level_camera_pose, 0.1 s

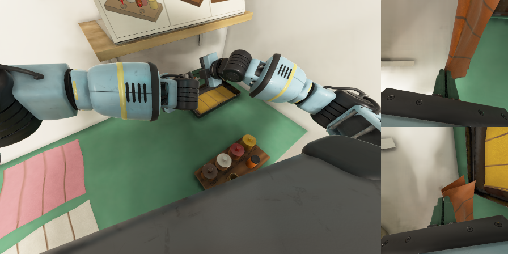R 22 316 515, -59 50 63, 30 87 -40, 2. L -136 312 380, -59 50 63, 31 87 -39, 2. Base. Head -19 54. Camera 482, 0 81 58, 100 0 0
R505579379441550563530587460002 L466578345441550563531587461002 B500500500 E500500

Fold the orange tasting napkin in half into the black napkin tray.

R506579379440549563530587461003 L466578345441549563530587461003 B493483445
